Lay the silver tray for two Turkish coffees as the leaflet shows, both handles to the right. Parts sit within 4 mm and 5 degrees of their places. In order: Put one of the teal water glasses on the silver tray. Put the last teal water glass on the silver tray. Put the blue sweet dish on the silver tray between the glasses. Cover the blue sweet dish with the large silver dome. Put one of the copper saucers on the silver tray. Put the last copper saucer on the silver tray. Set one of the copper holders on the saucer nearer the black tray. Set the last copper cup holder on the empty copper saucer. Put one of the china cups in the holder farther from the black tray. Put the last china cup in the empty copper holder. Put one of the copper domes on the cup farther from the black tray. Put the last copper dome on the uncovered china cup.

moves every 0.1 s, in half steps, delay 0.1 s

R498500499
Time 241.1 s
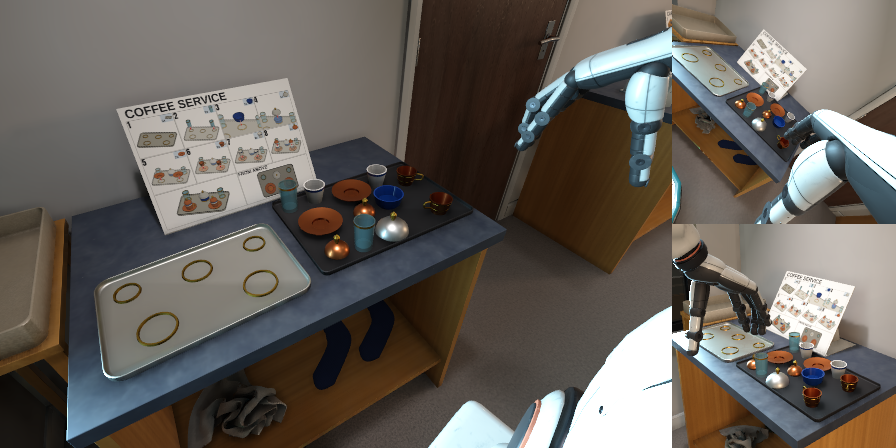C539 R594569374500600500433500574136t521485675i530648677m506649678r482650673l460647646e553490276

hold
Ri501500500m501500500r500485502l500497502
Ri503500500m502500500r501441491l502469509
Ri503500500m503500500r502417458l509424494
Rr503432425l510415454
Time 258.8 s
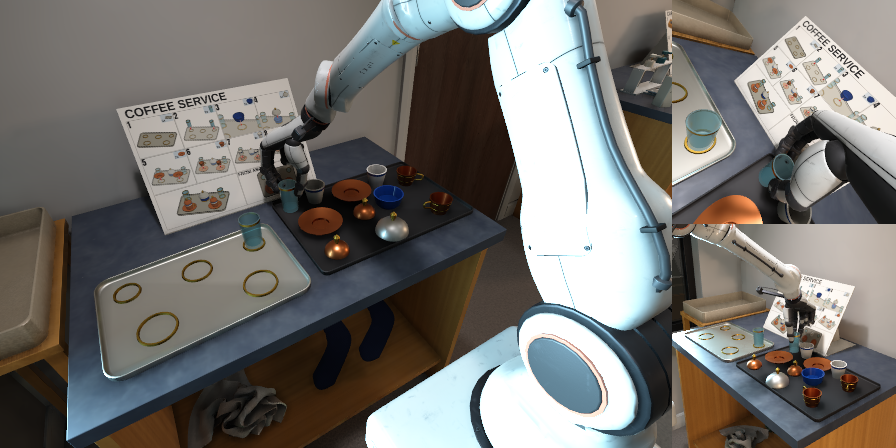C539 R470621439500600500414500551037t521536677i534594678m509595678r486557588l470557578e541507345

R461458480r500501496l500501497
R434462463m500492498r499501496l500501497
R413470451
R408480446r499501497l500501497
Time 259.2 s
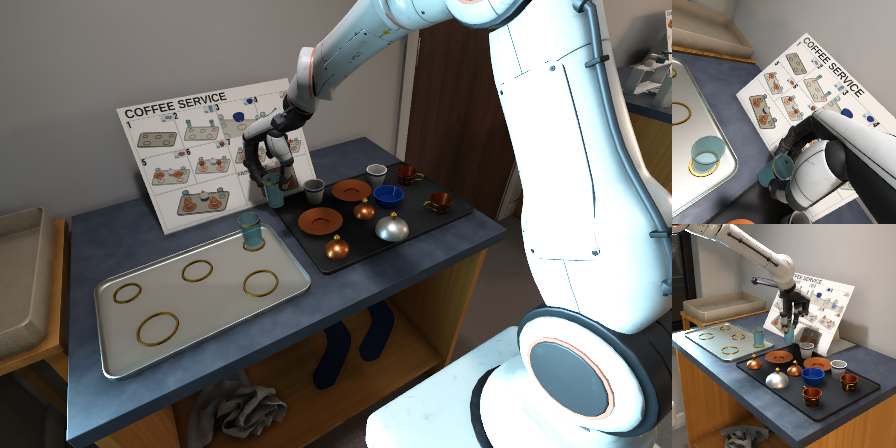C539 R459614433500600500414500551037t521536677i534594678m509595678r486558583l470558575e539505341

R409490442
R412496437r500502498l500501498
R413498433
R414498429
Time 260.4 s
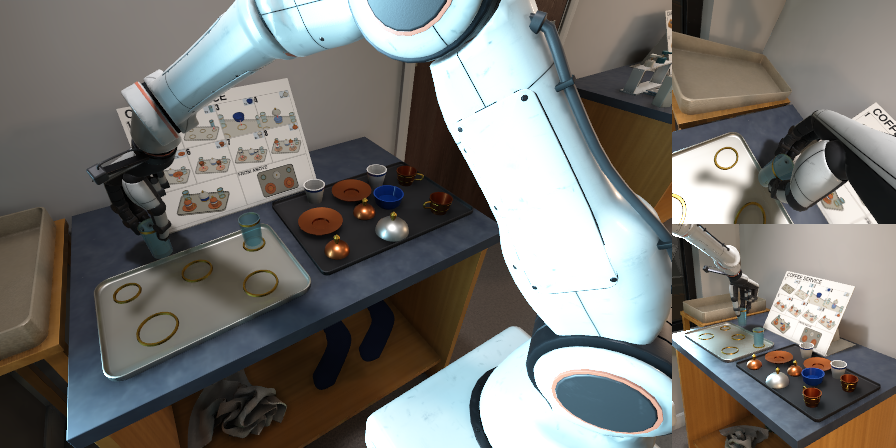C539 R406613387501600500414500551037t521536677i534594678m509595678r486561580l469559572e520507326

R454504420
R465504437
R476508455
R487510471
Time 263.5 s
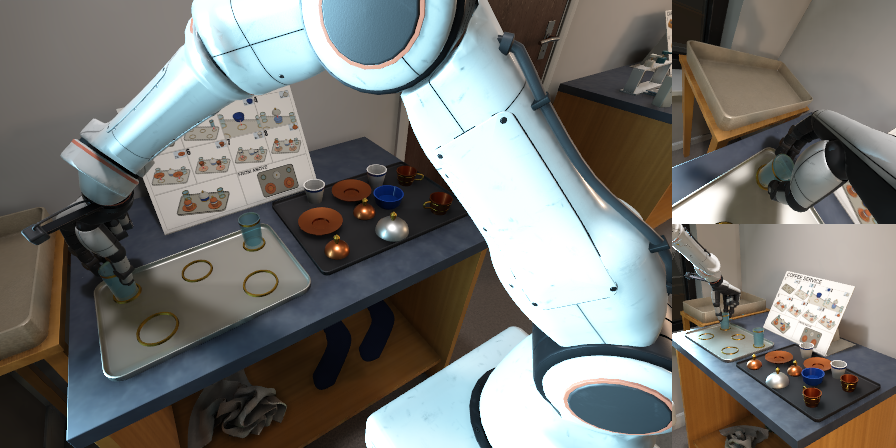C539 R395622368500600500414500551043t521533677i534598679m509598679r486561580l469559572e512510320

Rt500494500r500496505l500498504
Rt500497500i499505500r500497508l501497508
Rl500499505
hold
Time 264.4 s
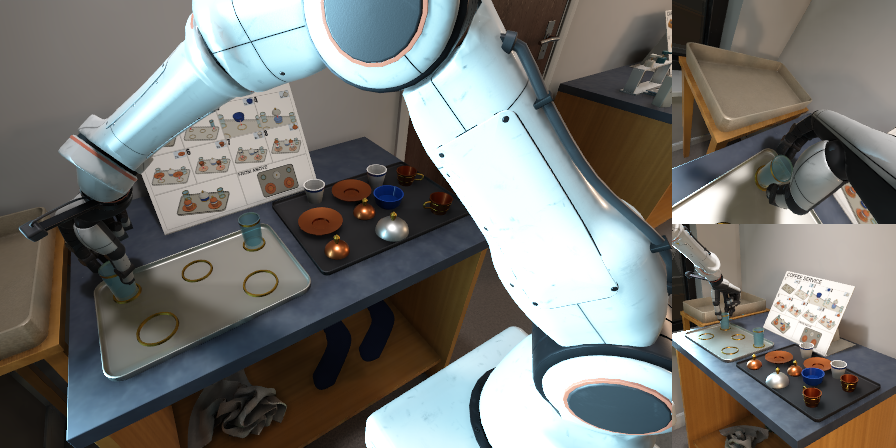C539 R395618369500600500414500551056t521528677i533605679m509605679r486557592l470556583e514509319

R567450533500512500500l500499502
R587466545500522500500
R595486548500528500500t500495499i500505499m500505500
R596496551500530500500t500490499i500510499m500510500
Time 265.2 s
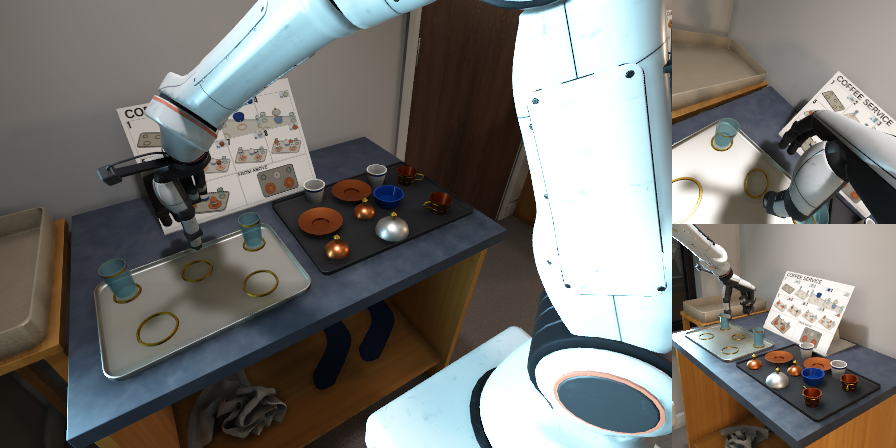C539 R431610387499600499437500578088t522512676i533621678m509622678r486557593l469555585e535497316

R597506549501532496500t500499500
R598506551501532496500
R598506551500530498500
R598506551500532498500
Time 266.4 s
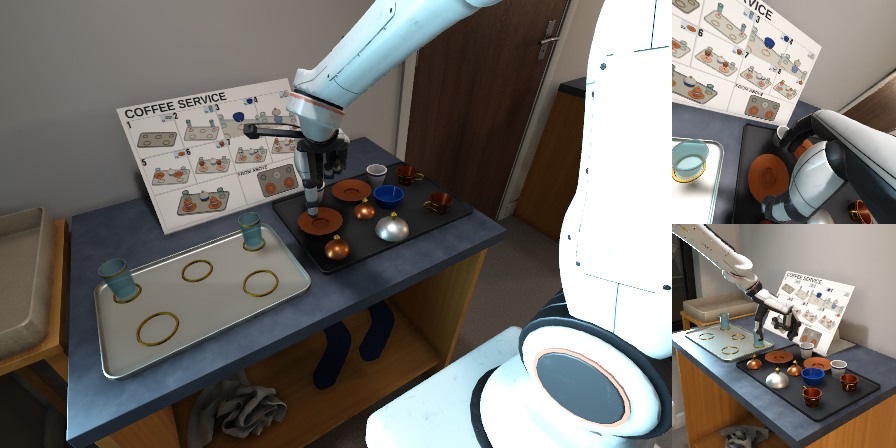C539 R493614421499600499503501600092t521510676i533623678m509623678r486557593l469555585e550493318

R598506551503532496500
R598506551501532496500
R596506551500532498500
R594508550502530498500
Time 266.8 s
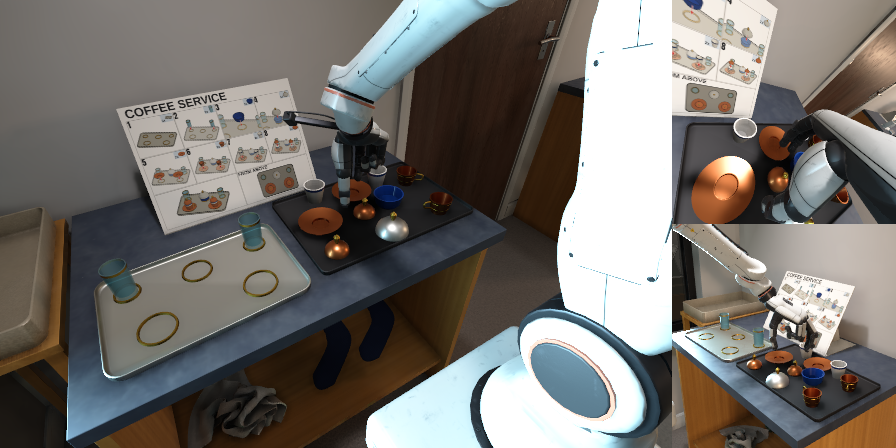C539 R511615430499600499523501597092t522510676i533623678m509623678r486557594l469555585e551494321

R587510545502526498500
R574510538500518498500
R556512529501512496500
R537514519
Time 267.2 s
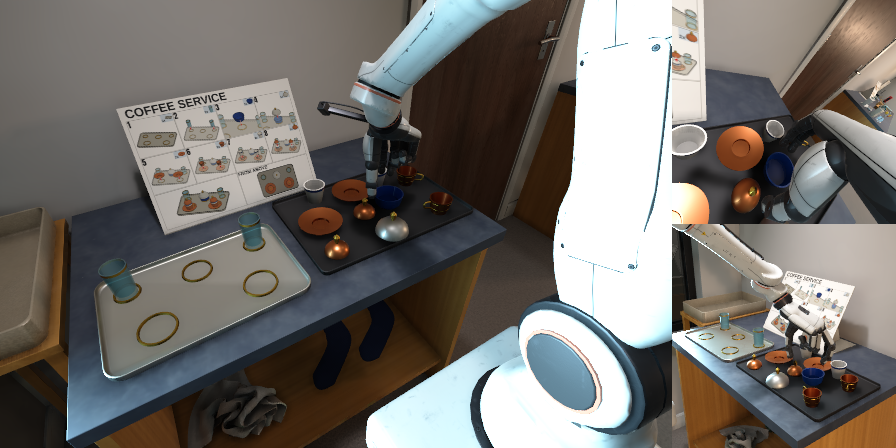C539 R529618440499600499541501591092t521510676i533623678m509623678r486557594l469555585e553496327

R519512510502502498500
R507504503
hold
hold
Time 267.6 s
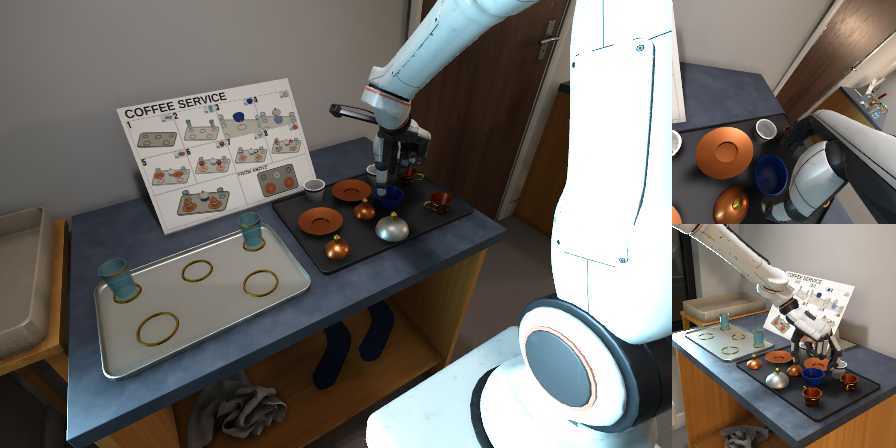C539 R534620443500600500543500590092t522510676i533623678m509623678r486557594l469555585e553497330

hold
hold
hold
R500500498
hold
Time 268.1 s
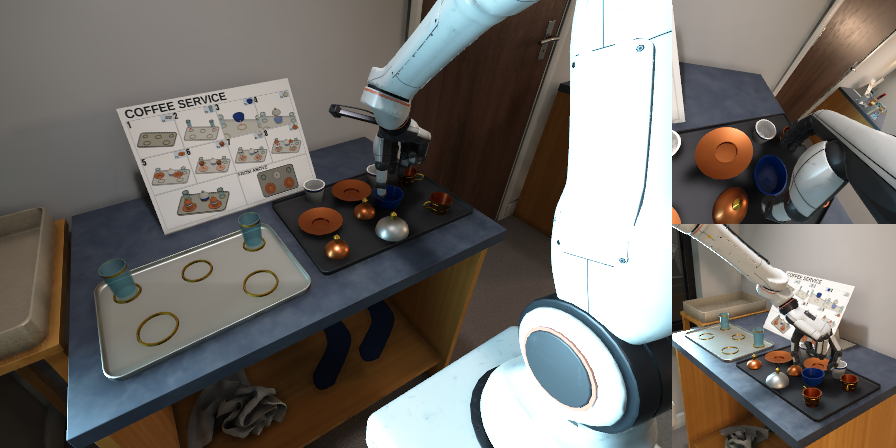C539 R534620443500600500543500590092t522510676i533623678m509623678r486557594l469555585e553497330

hold
hold
R500510498
R503524496
R503534496
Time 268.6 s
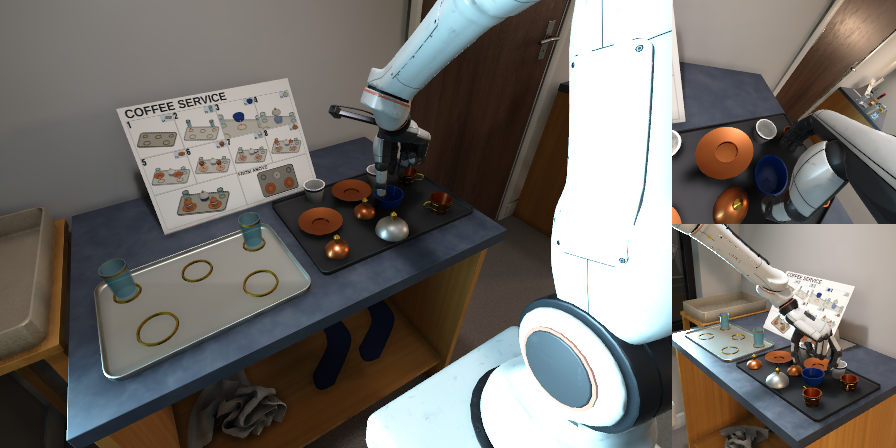C539 R534621443500600500543500590092t522510676i533623678m509623678r486557594l469555585e553497331

R500534498
R500526498
R500520498t500504500i500496500m500497500
R500512498t500506500i500494500m500495500
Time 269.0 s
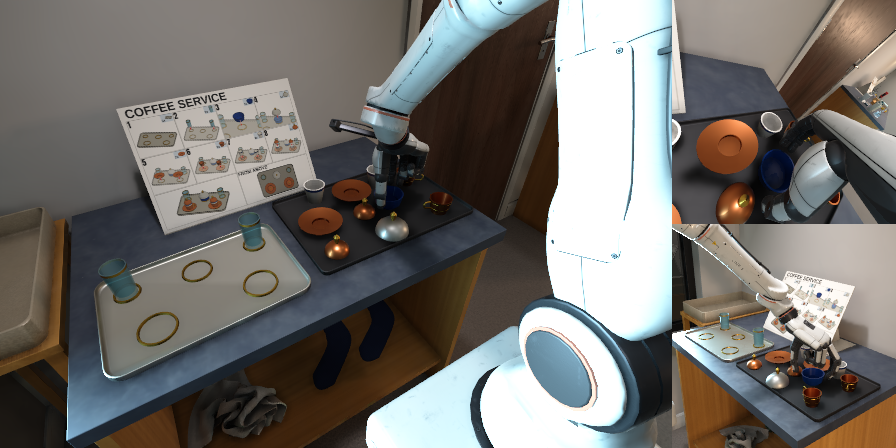C539 R534628442500600500543500590092t522510676i533623678m509623678r486557594l469555585e551499335

R500508498t500506500i500494500
Rt500505500i500495500m500495500
R502500498t500505500i500495500m500495500
Rt500504500i500495500m500495500
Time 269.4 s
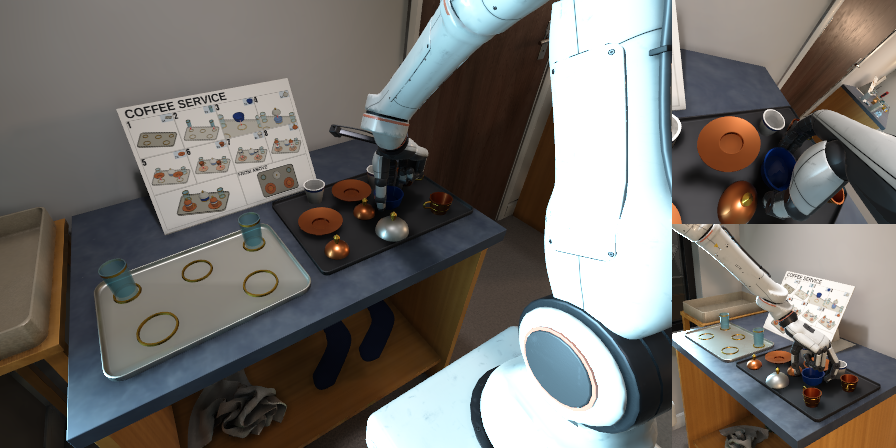C539 R534630443500600500543500590078t522517676i533615678m509617678r486557594l469555585e551499335

Rt500504500i500495500m500495500
Rt500504500i500495500m500495500
Rt500499500i500501500m500495500
Rt500502500i500499500m500499500
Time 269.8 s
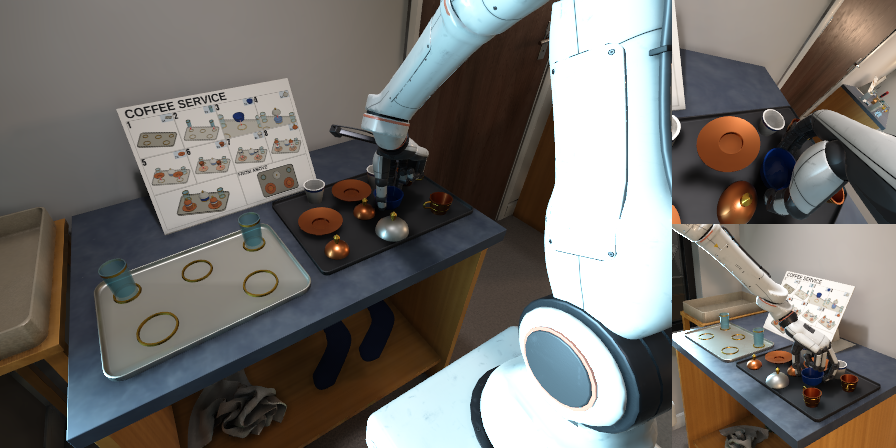C539 R534630443500600500543500590071t522519676i534611678m509610678r486557594l469555585e551499335

Rt500508500i500497500m500498500r500500498l501501498
R500496498t500515499i500493500m500496499r500500496l501501496
R500482498t501516498i499493499m500494498r500500496
R498460498t501516498i499491499m499491498r500500496l501501496
R487430492r500500496l501501496
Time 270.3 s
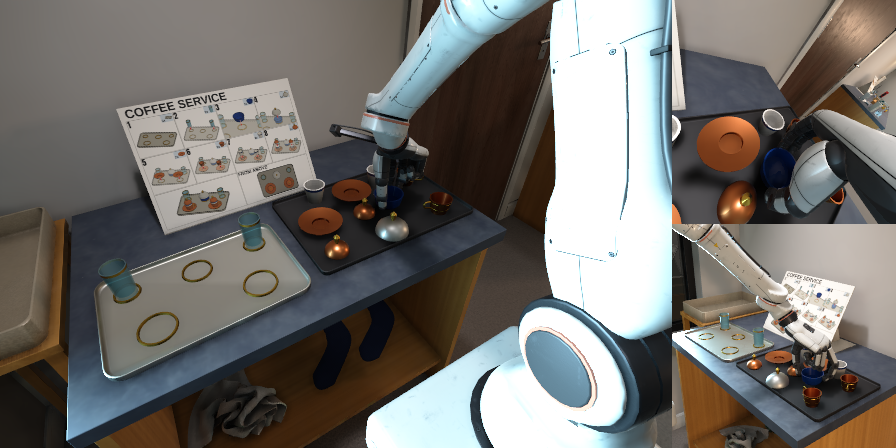C539 R534628442500600500543500590067t522522677i534610678m509611678r486557590l470556581e552498333

R473414483r500500496
R448416472r500501496l500501497
R430430462r499501496l500501497
R413450453
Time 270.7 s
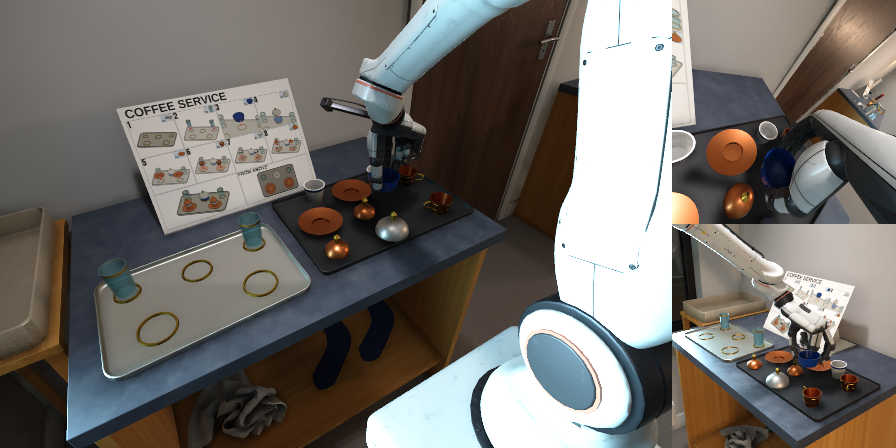C539 R526611438500600501543499590067t522522677i534610678m508610678r486558584l470558576e552494323

R408470448r499501497l500501497
R404488445
R400494445
R400500447r500502498l500501499
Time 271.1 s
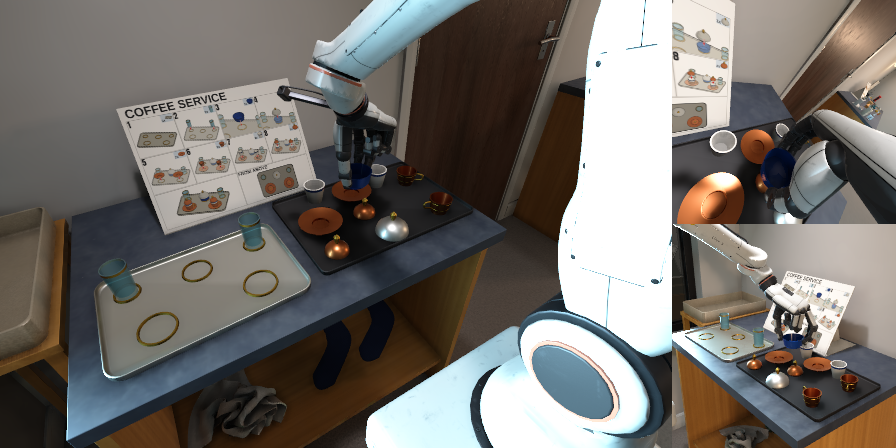C539 R509606428500600501544499590067t522522677i534610678m508610678r486558581l469559573e550494319

R402500447
R402502445
R402500445
R402502445
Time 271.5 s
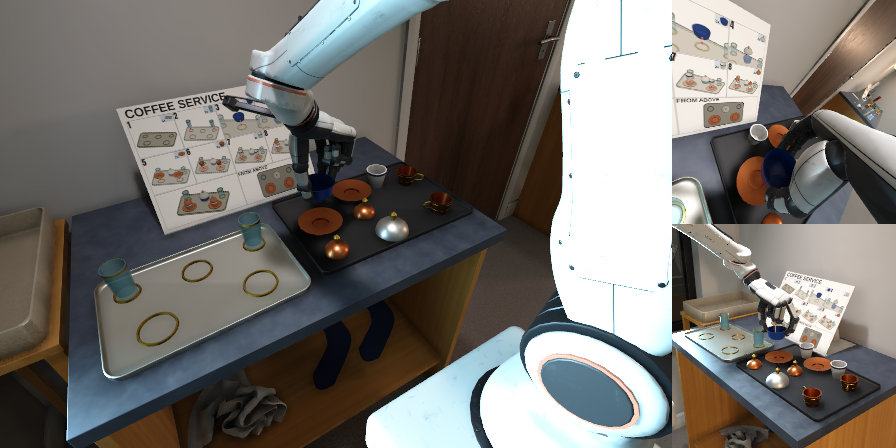C539 R485606415501600501544499590067t522522677i534610678m508610678r486560580l469560573e541496319

R402502447
R404502447
R404500447
R404500446
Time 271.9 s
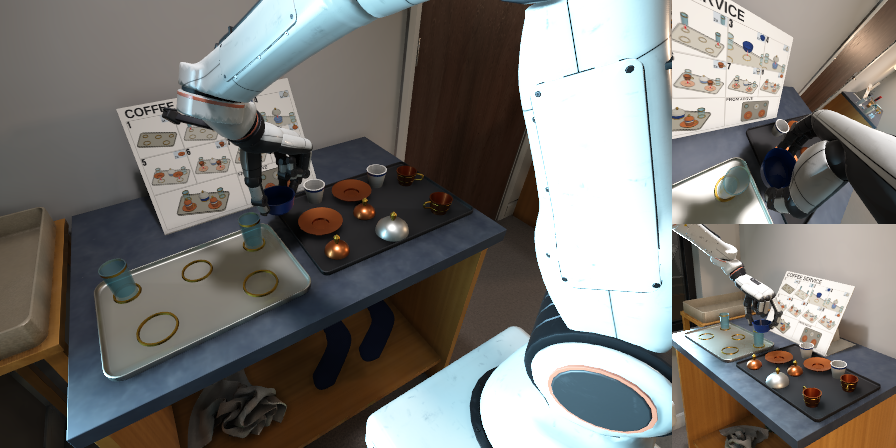C539 R464607404501600501544499590067t522522677i534610678m508610678r486560580l469560572e530499319

R402502445
R404506447
R406514450
R412530451
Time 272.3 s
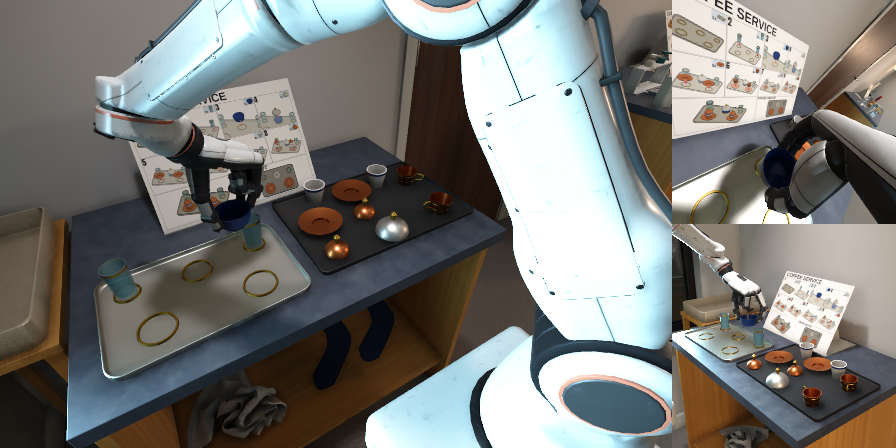C539 R442608392501600501544499590067t522522677i534610678m508610678r486560580l469560572e517506319

R421546455
R445556469
R469558482
R487548492
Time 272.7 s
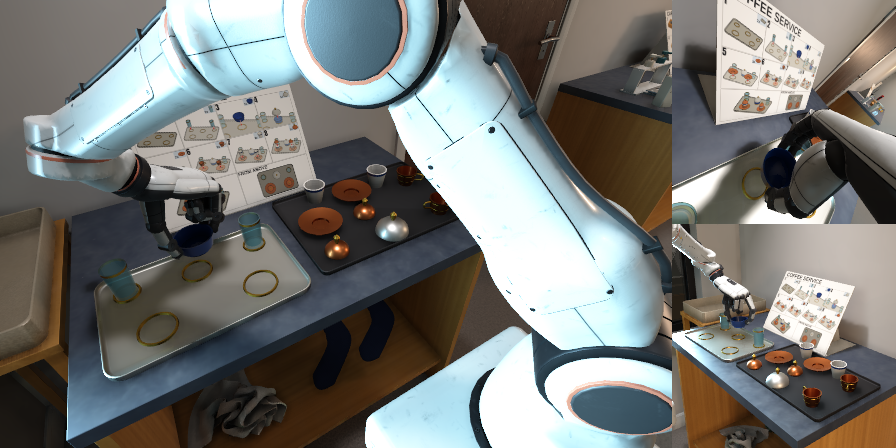C539 R428617384501600501544499590067t522522677i534610678m508610678r486560580l469560572e508513319

R497534495
R500514500
hold
R504496501
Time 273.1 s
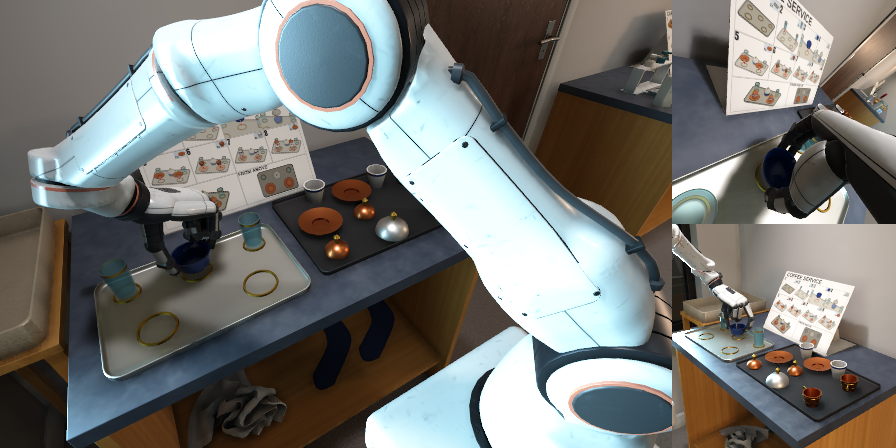C539 R426625383500600500543500590067t522522677i534610678m508610678r486560580l469560572e504517319

hold
R502500498
R502508500
R502516500
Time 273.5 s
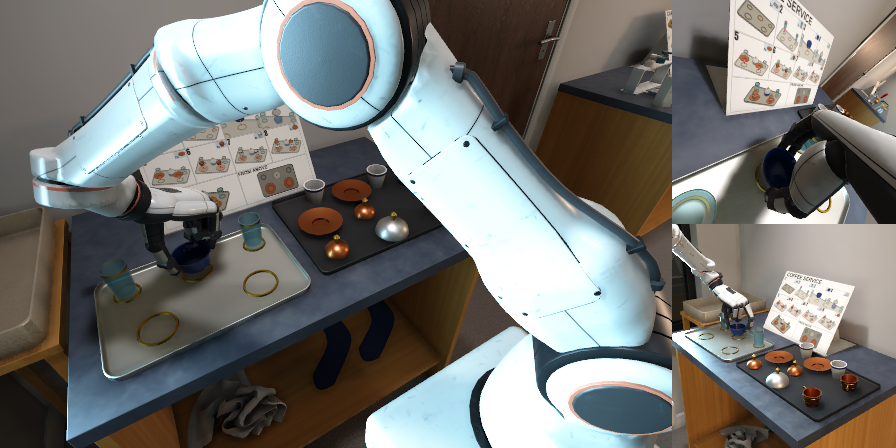C539 R426626383500600500543500590067t522522677i534610678m508610678r486560580l469560572e504517319

R502518500
R502516498
R504510499
R502506498
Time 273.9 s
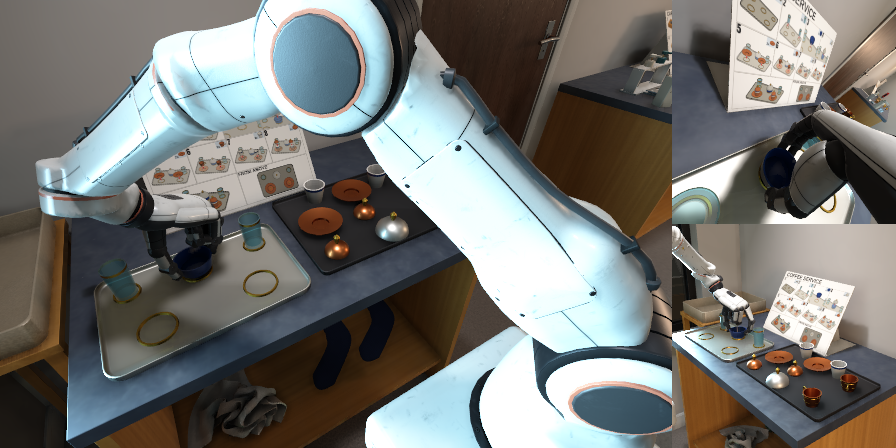C539 R426630383500600500543500590067t522522677i534610678m508610678r486560580l469560572e503518320

R502500500
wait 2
Rt500508499i499496499m501496499
Rt500501500i500501500m500500501
Rt500499500m500501500
Rt500499500i500502500m500502500
Rt500498500i500502500m500502499
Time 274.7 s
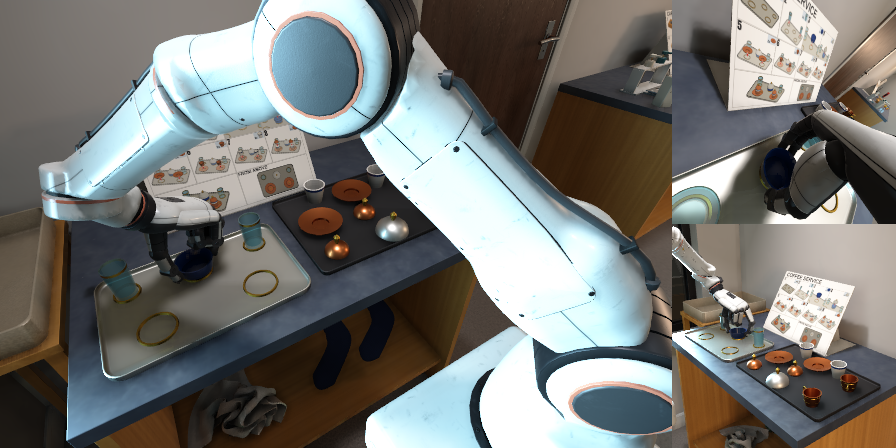C539 R426630383500600500543500590070t521520677i534612678m509612678r486560580l469560572e503518320

Rt500498500i500503500m500503500
Rt500492500i500508500m500508500r500500504l501497503
Rt500493500r500498505l500498504
Rr500496506l501497508
Rt500499500r500498508l500499505
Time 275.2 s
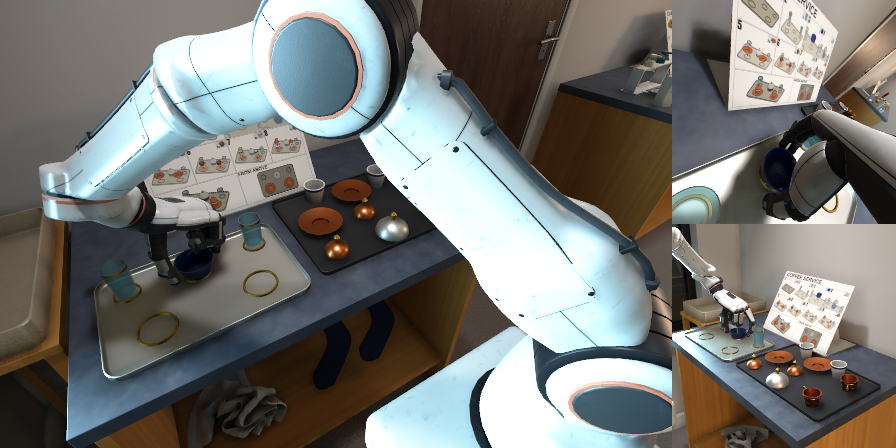C539 R426630383500600500543500590085t521513677i534620678m509620678r486559584l469557576e503518320

hold
Rr500501505l501500502
R502488498r500500503l501500502
R502472498r500500503l501500502
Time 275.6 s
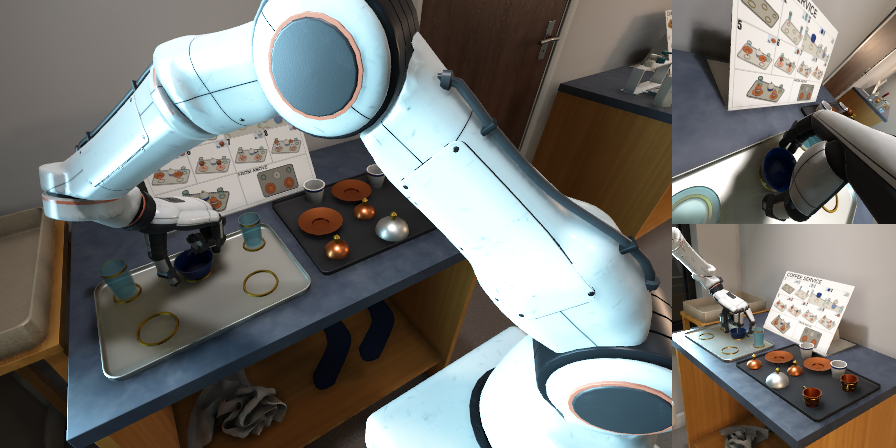C539 R426630383500600500543500590086t521512677i534620678m509620678r486557592l469556582e503518320

R510448502500496500500l500500502
R525428507500488500500
R546424513500478500500t500506500i500494500m500495500l501499502
R564438516500470500500t500512500i500488500m500489500
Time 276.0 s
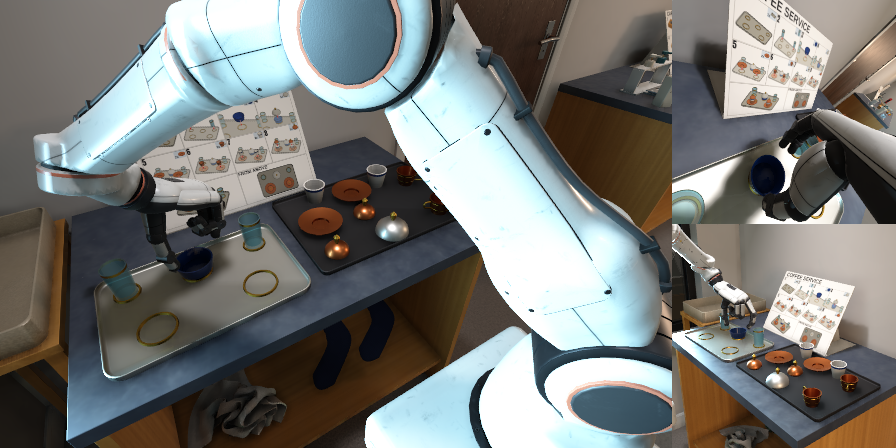C539 R429618384500600500537500593086t521512677i534620678m509620678r486557594l469556584e508513319

R578456519500464500500t500512500i500488500m500488500
R586470520500462500500t500511500i500488500m500488500
R588482520500464500500t500509500i500488500m500488500
R588490520500466500500t500509500i500488500m500488500
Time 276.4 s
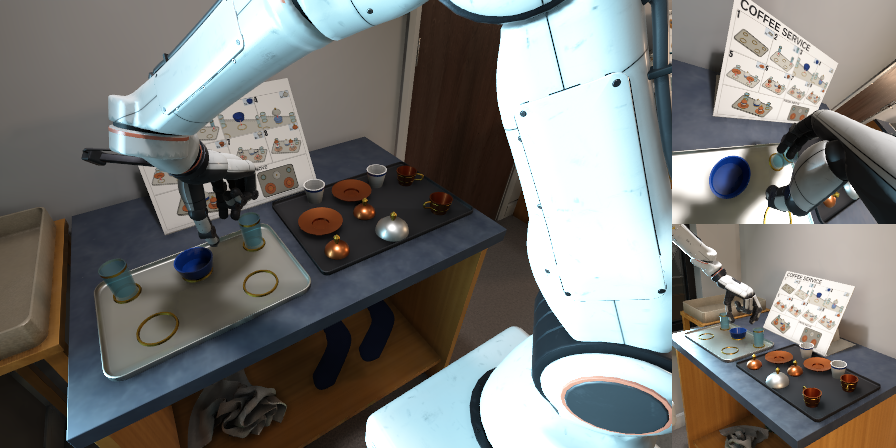C539 R448610389500600500508500600053t521528677i534602678m509603678r486557594l470555585e532497314

R591494523500464500500t500509500i500489500m500488500
R591496523500464500500t500510500i500495500m500495500
R589496523500464500500t500505500i500499500m500499500
R589498523502464500500t500503499i500497499m500497499r500500499l500500499
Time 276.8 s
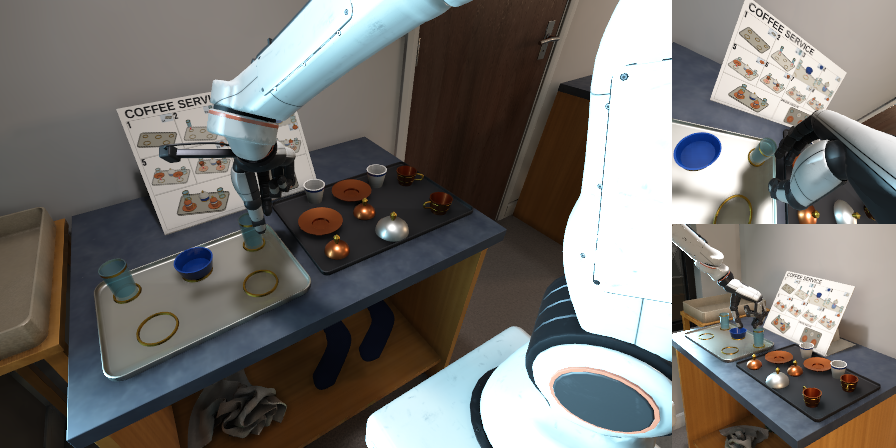C539 R467609395500600499480501598033t521539677i534593678m509593678r486557594l470555585e549492309

R581498521502468500500t500501500i500498500m500498500r499500500l500501500
R568498517500474500500t500502500i500499500m500499500r500500499l500501500
R556498515500478498500t500508498i500498499m500498499r500500497l500500498
R554498514500478498500t499500500i500501500m501500500r501500500l500499500
